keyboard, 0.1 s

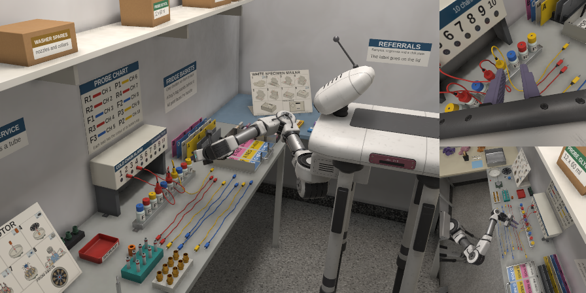R -103 872 1733, -48 52 70, 84 5 54, 26. Base. Camera 1934, 0 43 90, 100 0 0

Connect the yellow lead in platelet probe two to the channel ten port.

> d5 r8 w10 k1 e3 l1
